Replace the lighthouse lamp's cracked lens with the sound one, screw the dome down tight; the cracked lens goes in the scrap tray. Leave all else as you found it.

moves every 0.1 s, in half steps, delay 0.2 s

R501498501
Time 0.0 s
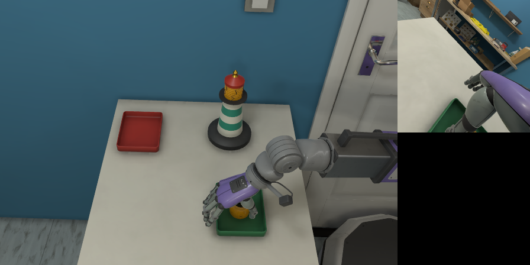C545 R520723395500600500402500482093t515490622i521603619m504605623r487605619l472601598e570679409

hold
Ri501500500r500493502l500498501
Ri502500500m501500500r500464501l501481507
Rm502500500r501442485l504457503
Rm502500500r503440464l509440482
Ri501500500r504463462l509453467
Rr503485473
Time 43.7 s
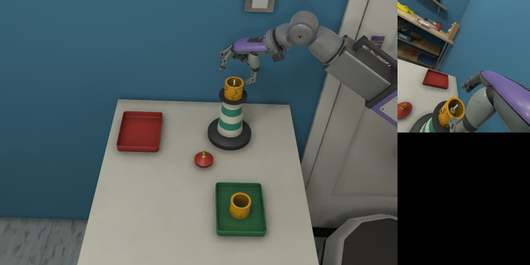C545 R526682487476597499414480547068t515506622i524589623m506589623r491532578l482532570e585651471

R503538500t500504500i500491500m500495500
R503528500t500507500i500489500m500492500
R501514501t499510500m500490500
Rt499509500i500494500m500495500
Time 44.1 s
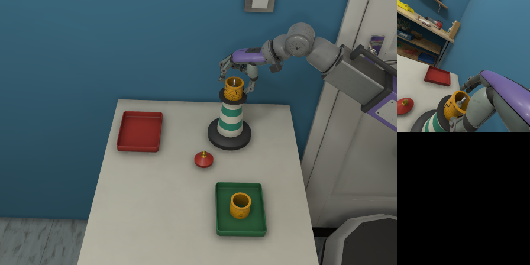C545 R526691487476597499414480547058t516509622i524580623m506584623r491532578l482532570e585659470

Rt500501500i500500501m500495500
Rt501504499i499496500m500496499
Rt502523495i498485498m500487497r500499496l501499498
Rt504541486i498476495m500479493l502499496
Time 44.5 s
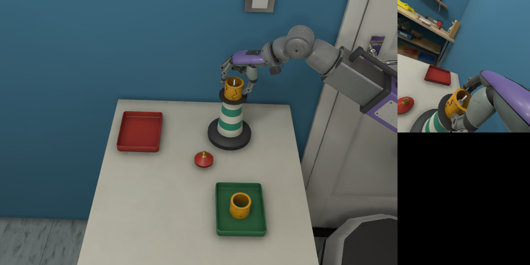C545 R526691487476597499414480547051t515513622i524579623m506578623r491532578l482532570e585659471

Rt504545482i498475494m500477492r500499496
Rt505547480i497474494m499475491r500499496l502500496
Rr500499496l502500496
Rt504544483i497477495m499477493r500499496l501499496
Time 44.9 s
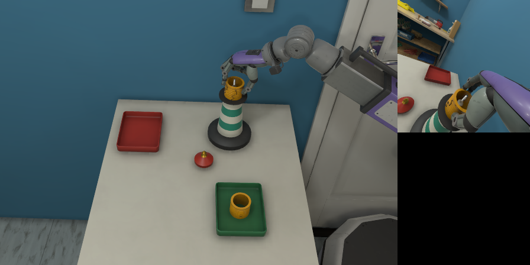C545 R526691487476597499414480547046t516515622i524575623m506576622r491531575l483531566e585659471

Rt502537486i498480496m501481494r500499496l501499496
R500488500t501529491i499484497m501485496r500499496l500499496
R500464500t500520495i499489499m501490498r500499496l500500496
R494432500501502501500t499513497i499493499m500493499r500499496
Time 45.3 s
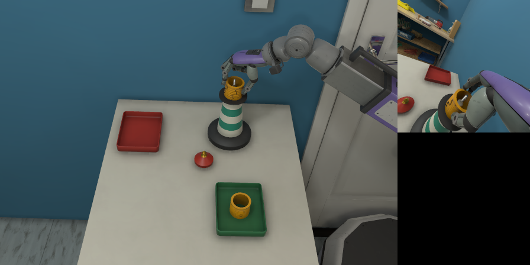C545 R526691487477597498414480547046t516515623i524575623m506576622r492529570l484530561e585659471

R486400500501504501500t498509498i499494500m500495499r500500496
R459412494500506500500t498507498i499495499m500495499r500500496
R418454489500508500500t500511498i499493500m500494499l500501501
R389512483500510500500t501520496i499489499m500490498r500501498l500501502
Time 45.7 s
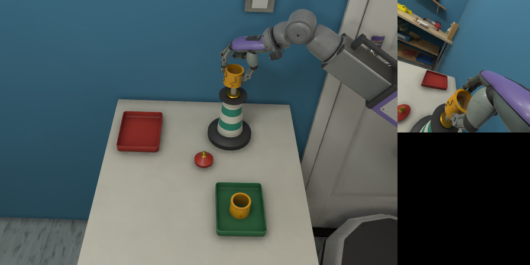C545 R524677487476597500415479548048t515514622i524576623m506577623r492529566l483530557e583649470

R383554483500510500500t503531492i498484498m500484496
R389580483501510501500t503535489i498482497m500482495l501500501
R396590485500510503500t503533490i498483497m500484495r500500498
R399592485500512503500t503530492i498485498m500486496l501500500
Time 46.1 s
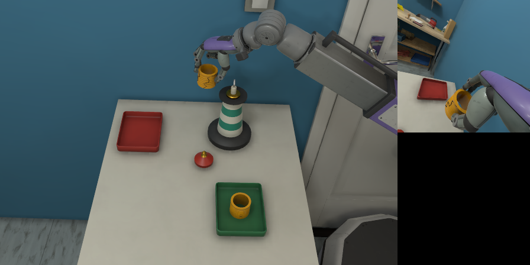C545 R503680484477597501418480554047t514514622i524575623m506576623r492529565l483531558e564646467

R400594487500512503500t502527493i498487498m500487496
R399594485501510501500t502523494i498489498m500489497
R399594485500510500500t502518496i499491499m500491498r500500498
R401592485500510500500t501515497i499493499m500493498
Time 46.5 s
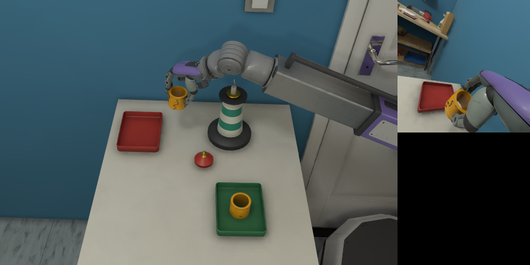C545 R483699481476597503423480560047t515514623i524575623m506576623r492529565l483531557e544661462

R408590487500508503500t501514497
R430580489
R458570493t501520496i498489499m499490498
R485548498500500500500t502527493i498486498m499486497
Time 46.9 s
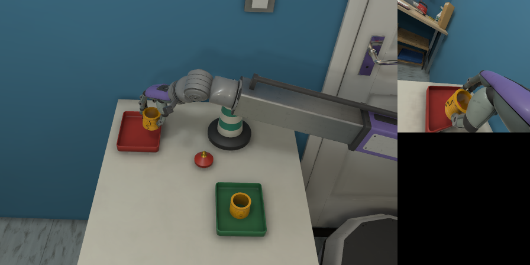C545 R463717478477597504426480565047t515514622i524576623m506576623r492529564l483531557e524677458

R497522500t502530492i498484498m500485496
Rt502529492i499485498m500486496
R501498501t502527493i499486498m500487496
Rt501525494i498488498m500488497
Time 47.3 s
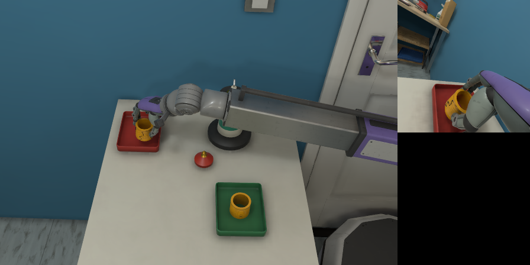C545 R459725477477597504426480565046t515514622i524575623m506576623r492529564l483531557e519686457

Rt501523494i498489498m500489497
Rt501521495i498490498m500490497
R503504500t501519496i499491499m500491498
R504516502t501521495i499490499m500490498
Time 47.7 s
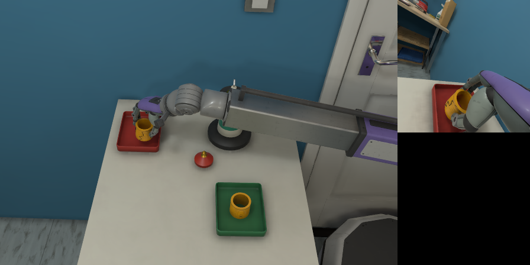C545 R459725478477597504426480565047t515514622i524575623m506576623r492529564l483531557e519686457

R504524502500502500500t501525494i499488499m500488497
R503526500i498487498
R501524499
R503520500t501523494i498488498
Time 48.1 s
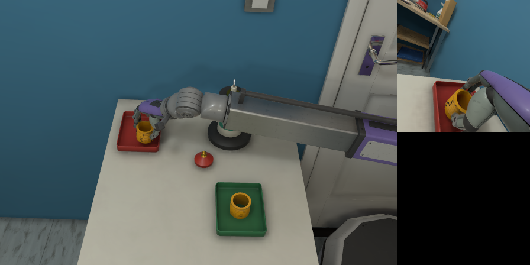C545 R460729478477597504427480565047t515514622i524575623m506576623r492529564l483531557e519689457

R503510500t501512498i499494500m500494499r500500499
Rt501500500i501500500m500501500r500500499l500500499
R501498501500502500500t500499500i501500500r499500500l499500500
R501498501i500501500r499500500l500500501
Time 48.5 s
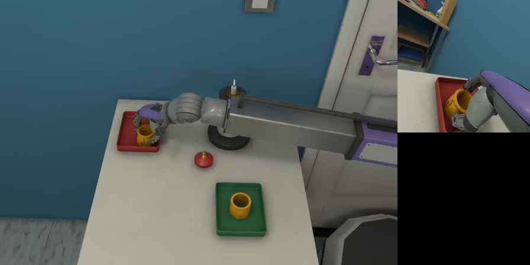C545 R460732478477597504427480565048t515514622i524576623m506576623r493529565l483531557e519692457

Rt499499500m500501500r501500500l501500501
Ri499501500r501500500l501500500
Rt500495500i500505500m500505500l500500501
Rt500493499i500509500m500508500r499500503l500500506
